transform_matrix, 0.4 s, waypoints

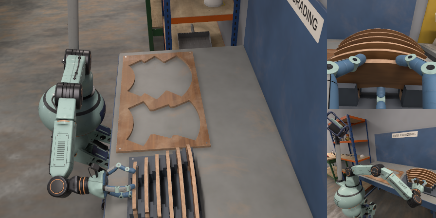R 227 -677 98, 100 -1 1, 0 -89 -46, 68, tips 0 -39 146, 31 19 145, -44 24 147. Base. Camera 353 -1494 1115, 0 76 -65, 100 -4 -5
matrix: -0.008 -0.004 1.000 0.227 -0.457 -0.889 -0.007 -0.677 0.889 -0.457 0.006 0.098; gripper: 0.068; thumb: 0.000 -0.039 0.146; index: 0.031 0.019 0.145; middle: -0.044 0.024 0.147
base: 0.000 0.000 0.000

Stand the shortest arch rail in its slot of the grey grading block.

matrix: -0.009 -0.005 1.000 0.204 -0.457 -0.889 -0.008 -0.677 0.889 -0.457 0.006 0.102; gripper: 0.087; thumb: 0.000 -0.053 0.146; index: 0.046 0.027 0.146; middle: -0.054 0.030 0.146
